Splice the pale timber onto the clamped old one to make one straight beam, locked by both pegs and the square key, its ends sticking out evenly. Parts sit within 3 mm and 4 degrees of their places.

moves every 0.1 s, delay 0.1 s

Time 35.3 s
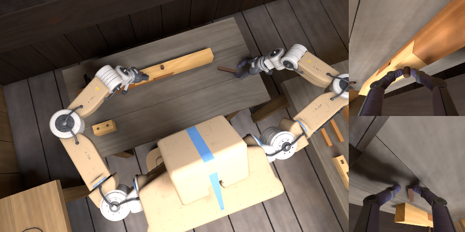C578 R581777364453587517465500406023t500479646i500519647e648698311 L465761352523588542409503542014t500516646i500485647e419691277

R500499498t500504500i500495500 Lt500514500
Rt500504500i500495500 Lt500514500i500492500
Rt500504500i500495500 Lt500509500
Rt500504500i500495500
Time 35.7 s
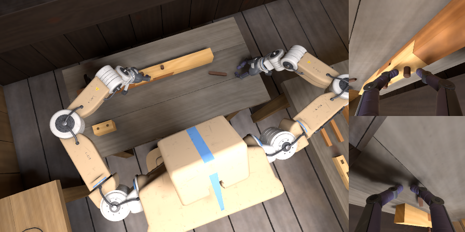C578 R581777364453587518465500406013t500484646i500514647e648698311 L465761352523588542409503542040t500530645i500474646e419691277

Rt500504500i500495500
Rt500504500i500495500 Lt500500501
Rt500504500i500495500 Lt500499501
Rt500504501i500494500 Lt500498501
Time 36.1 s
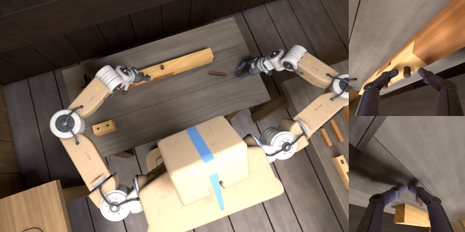C578 R581777364453587518465500406004t500489646i500510647e648698311 L465761352523588543409503542042t500533646i500474647e419691277

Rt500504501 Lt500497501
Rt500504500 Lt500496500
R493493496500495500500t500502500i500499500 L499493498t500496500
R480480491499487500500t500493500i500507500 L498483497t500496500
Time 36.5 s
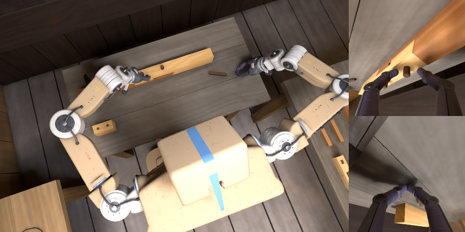C578 R581777363453587517466500406000t500493647i500507648e648698311 L465761352522588542409503542040t500530647i500474647e419691277

R474472488500483500500t500484499i500516499 L492476490t500497500
R475473488500483500500t500482499i500518499 L484474478
R483482491499488500500 L479477469
R493491496 L476482464
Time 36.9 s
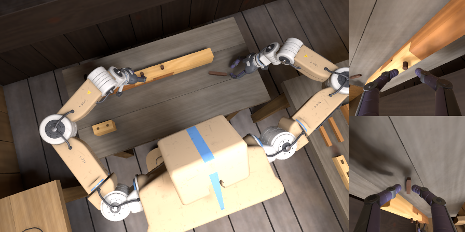C578 R571767359450587506488500401027t500477646i500521647e644694315 L460752345523587543409503542036t500526647i500474647e414687273

R499497498500499500500 L475485462
L474485461
L474485462
L474486463
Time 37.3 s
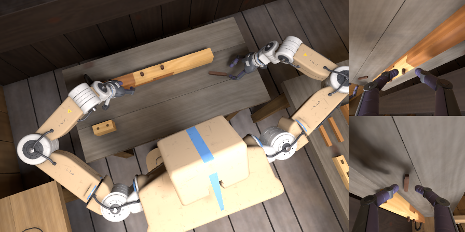C578 R571766359450587504491500400035t500474646i500525647e643693316 L450745329523587543409503542036t500526647i500474647e402684259

L478488467
L483490474
L489494483
L496497493
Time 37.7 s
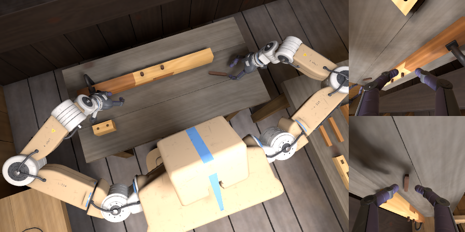C578 R571766358450587504491500400035t500474646i500525647e643693316 L441741317523587543409503542036t500526647i500474647e394684245

L499498498
L500499499
hold
R495505499t500505500i500495500
R487517500
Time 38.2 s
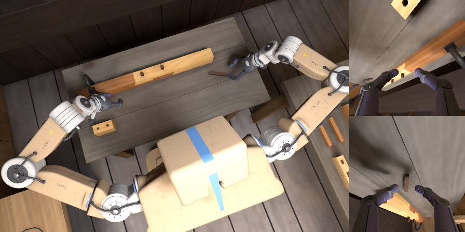C578 R571766359451587504491500400035t500474646i500525647e643693316 L440740316523588543409503542036t500526647i500474647e393684243

R486524500500501500500i500495500
R492522500t500505500i500495500
R497515499i500495500
R500506499t500505500i500495500
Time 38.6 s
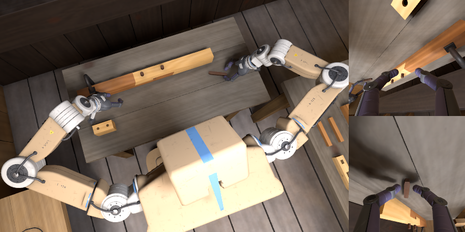C578 R566775359451587504490499401024t500479646i500520647e639695320 L440741316523588542409503542036t500526647i500474647e393684243

Rt500505500i500495500
R500499498i500495500
Rt500505500i500495500
Rt500505500i500495500
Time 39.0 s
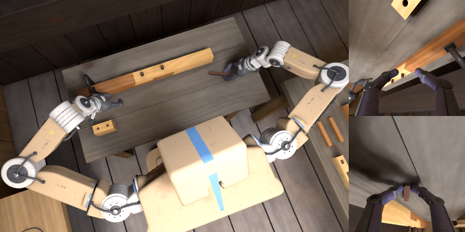C578 R566777359450587505490500401013t500485646i500515647e639696320 L440740316523588542409503542036t500526647i500474647e393684243

Rt500505498i500492497
Rt500516492i500476487
Rt500525485i500462475
R500492499t500522488i500467480
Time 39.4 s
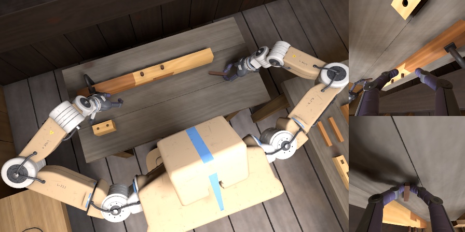C578 R566777359450587505490500401008t500487645i500512646e639696320 L440740316523588542409503542036t500526647i500474647e393684243

R500479499t500515493i500476488
R500467499t500511495i500480491
R500461499t500513494i500478489
R494460498500503500500t500516492i500474486
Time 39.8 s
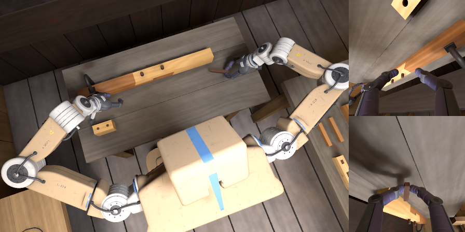C578 R566767359450587505490500401008t500487645i500512646e640694319 L440740316523588542409503542036t500526647i500474647e393684243

R485467496500509500500t500519490i500470483
R478477495500513500500t500522488i500467480
R474488495500516500500t500521489i500468481
R472496494500517500500t500515493i500476488
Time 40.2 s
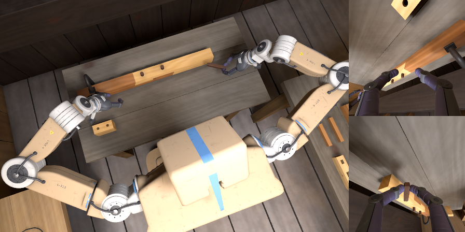C578 R559755358452587513475500403007t500488645i500512646e639689319 L440740316523588542409503542036t500526647i500474647e393684243

R472499493500517500500t500511495i500481491
R471498493500518501500e474487515
R472498494500518501500t500515493i500476488
R472498494500517500500t500518491i500472485
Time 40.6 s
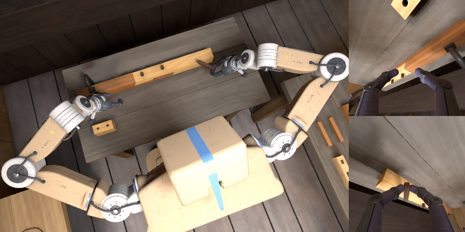C578 R547755356457587525450500413008t500487645i500512646e630685325 L440740316523588542409503542036t500526647i500474647e393684243

R471499493500518500500t500515493i500476488
R471499493500518501500t500513494i500479490
R472499494500518501500t500516492i500475486
R473498494500518500500t500516493i500476488
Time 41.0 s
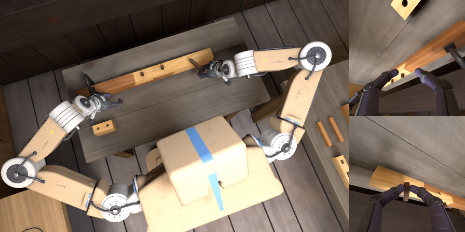C578 R534755354465587535429500429008t500487645i500512646e613679331 L440740316523588542409503542036t500526647i500474647e393684243

R472498494500518500500t500517492i500475486
R472498494500518500500t500519490i500471483e445488498
R472499494500518500500t500514494i500478489e445490494
R476499495501515501500i500479490e453492491
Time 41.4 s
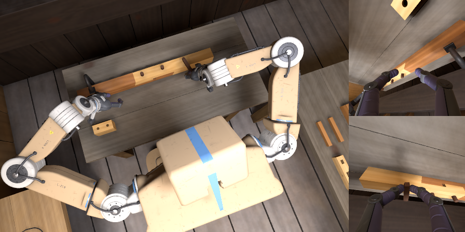C578 R522755352476587543413500451008t500487645i500512646e589673333 L440740316523588542409503542036t500526647i500474647e393684243

R482499495501512501500t500513495i500480491e464492489
R490498496500508500500t500512494i500481491e476493491 Le501498500
R497498498500503500500e490498496
Re498501500
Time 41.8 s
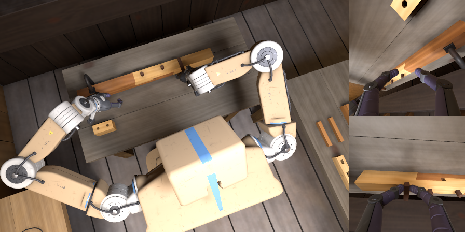C578 R514755351483587547406500466008t500487645i500512646e573669328 L440741316523588542409503542036t500526647i500474647e394683243

hold
hold
hold
hold
R502499500
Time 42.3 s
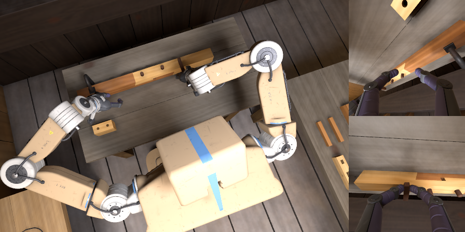C578 R514755351482586547406500465008t500487645i500512646e572669328 L440741316523588542409503542036t500526647i500474647e394683243

hold
hold
R502498499
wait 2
B496506500
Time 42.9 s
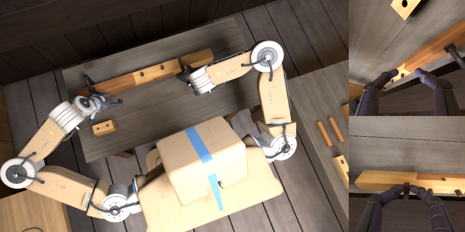C578 R515755351482586547406500465008t500487645i500512646e573669328 L440741316523588542409503542036t500526647i500474647e393683243

B490516499
B483525499
B478533499
B474540499
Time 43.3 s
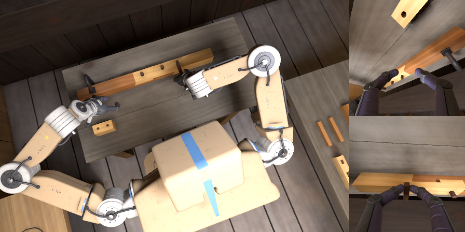C578 R511755345482586547406499465008t500487645i500512646e569669322 L436740311523588542410503542036t500526647i500474647e389683237

B472543499
B473542499
B475538499
B480530500
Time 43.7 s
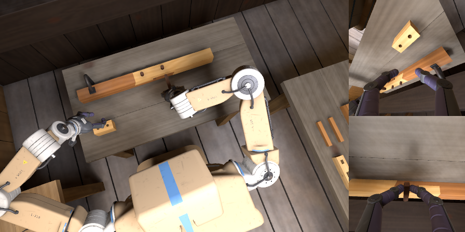C578 R498755328483586547406500466008t500487645i500512646e556669305 L423740293523588542410503543036t500526647i500474647e376683220

B486522500
B493510500
hold
hold
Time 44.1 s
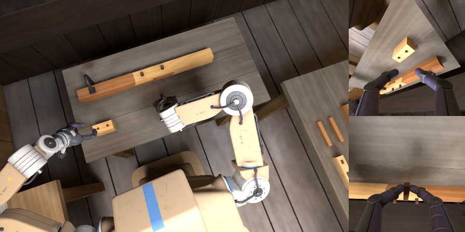C578 R491755319483586547406500466008t500487645i500512646e550669296 L416741284523587542410503543036t500526647i500474647e370683212

hold
hold
R498510501
R497522506501500501500
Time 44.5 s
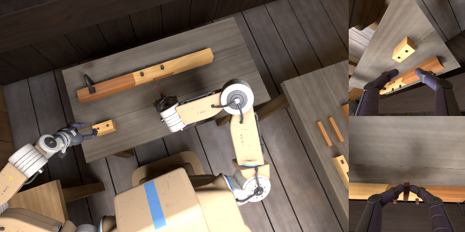C578 R492755319483586547406500466008t500487645i500512646e549669296 L417741284523588542410503543036t500526647i500474647e370683211

R497525508501499502500
R497521506t500515493i500477488 L502499500
R500511502t500518491i500473485
R500502500t500517492i500474486
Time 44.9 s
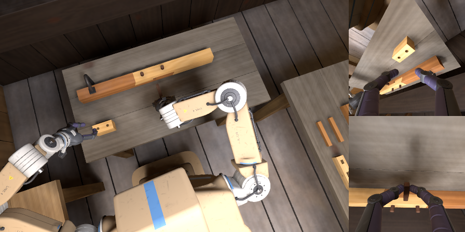C578 R490765322481586548406499465008t500487645i500512646e547677299 L417741285523588542410503543036t500526647i500474647e370683212

R501499499t500512495i500481491
hold
hold
hold
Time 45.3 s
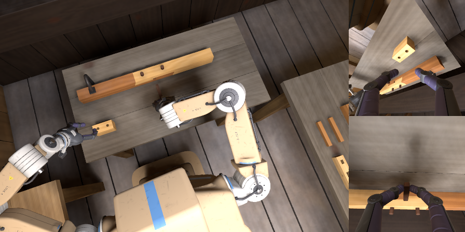C578 R489766322481586548406499465008t500487645i500512646e547677299 L417741284523588542410503543036t500526647i500474647e370683212

hold
R501499499
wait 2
R499506506
R496512513501500501500
R496511515
R496506514t500516493i500477488
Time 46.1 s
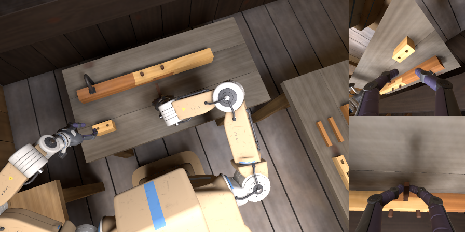C578 R488769325481586548406498465008t500487645i500512646e546680300 L417741284523588542410503543036t500526647i500474647e370683212

R497502513t500515493i500478489
R497500512t500513495i500481491
R497499512
R496498513e495501499
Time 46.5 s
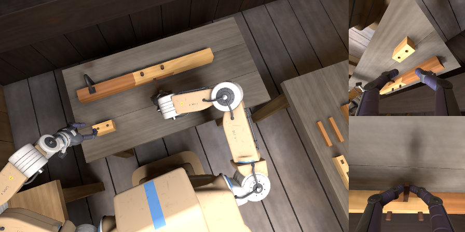C578 R486771331480585548406498465008t500487645i500512646e546683301 L417741285523588542410503543036t500526647i500474647e370683212

R494498518
R492498522
R493498523t500514494i500479490
R494498521
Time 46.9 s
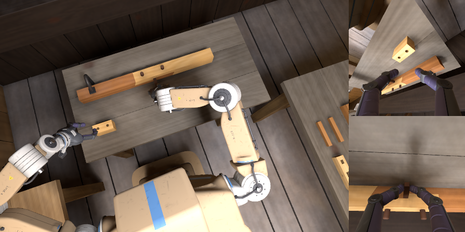C578 R484771338480585548406498465008t500487645i500512646e544684301 L417741285523588542410503543036t500526647i500474647e370683212

R495498516t500513494i500481491
R496498512
R499498506
R500498502
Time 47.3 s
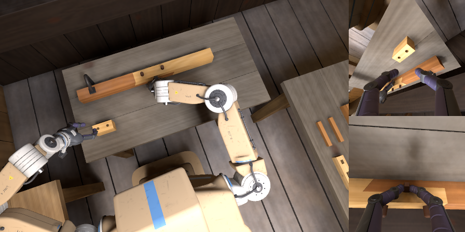C578 R481771347480585548406498465008t500487645i500512646e542687300 L417741285523588542410503543036t500526647i500474647e370683212

hold
Rt500516493i500477489
Rt500513494i500481491
R501498499t500504498i500493497
Rt500499500i500501500
Rt500497500i500503500
R501498499t500495500i500505500
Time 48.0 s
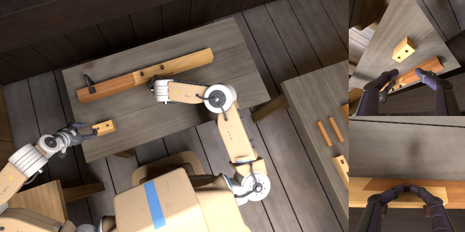C578 R480771348480585548406498465010t500486645i500513646e541687300 L417741285523588542410503543036t500526647i500474647e370683212

Rt500483500i500518500
R502497498t500481500i500516500
R503490495t500481500i500512500
R506482491t500494500
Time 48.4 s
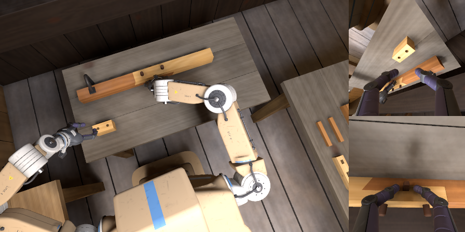C578 R480770347480585549406498465037t500472646i500525646e542687300 L417741285523588542410503543036t500526647i500474647e370683212

R513473487t500502500
R520468486t500505500e519476498
R525468488t500504500e523475497
R527471490e526479497
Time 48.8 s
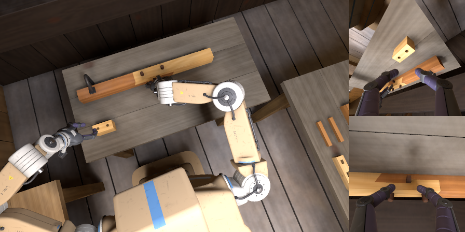C578 R485760343480585549406498465046t500467646i500530646e548678300 L417741285523588542410503543036t500526647i500474647e370683212

R524477493e522485498
R518483495e516490498
R510491497
hold
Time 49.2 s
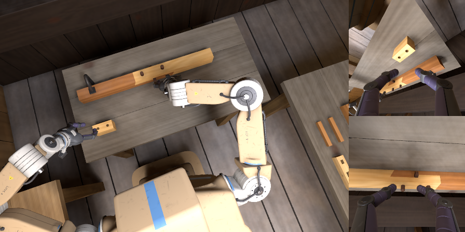C578 R494750340480585549406498465044t500469646i500530646e558671299 L417741285523588542410503543036t500526647i500474647e370683212

hold
hold
hold
hold
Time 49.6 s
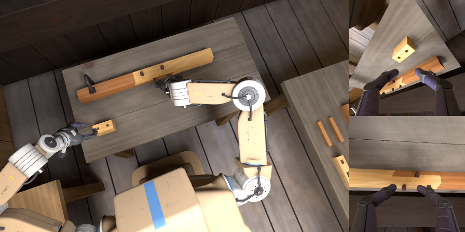C578 R495750340480585549406498465044t500469646i500530646e559670298 L417741285523588542410503543036t500526647i500474647e370683212

hold
hold
hold
hold
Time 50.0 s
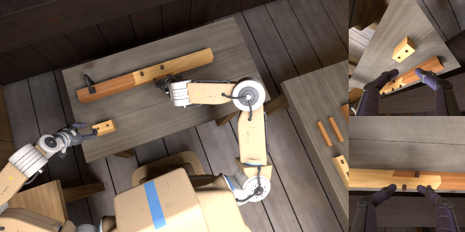C578 R495750340480585548406498465044t500469646i500530646e559670298 L417741285523588542410503543036t500526647i500474647e370683212

hold
hold
hold
hold
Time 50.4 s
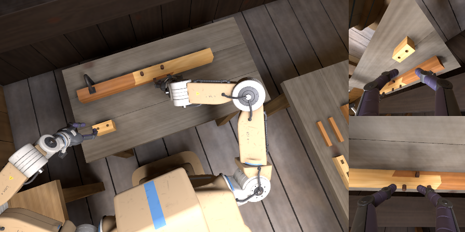C578 R495750340480585548406498465044t500469646i500530646e559670298 L417741285523588542410503543036t500526647i500474647e370683212

done
